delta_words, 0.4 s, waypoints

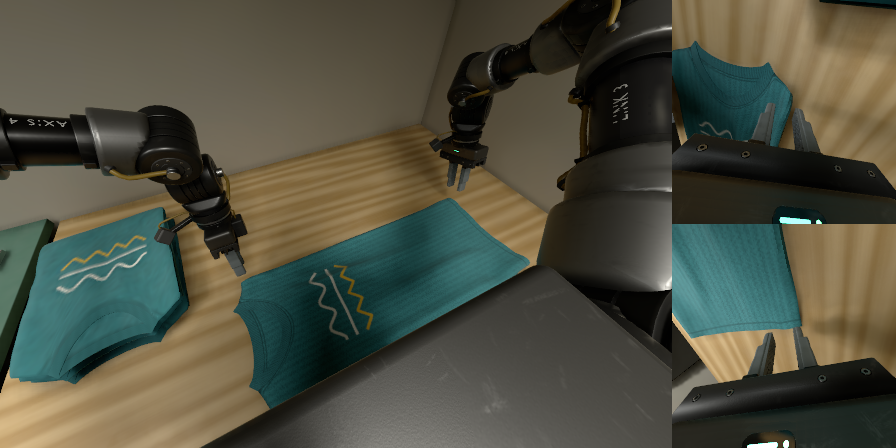R 354 458 526, 12 96 -24, -43 27 86, 26. L -216 458 257, 13 96 -27, -43 29 86, 25. Base. Head -25 51. Camera 1332, 0 77 63, 100 0 0

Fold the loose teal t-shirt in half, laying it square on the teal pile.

R left 2 up 1 near 1 cw 1 open 34 L left 2 up 2 near 1 tipaway 0 open 34 B500500500
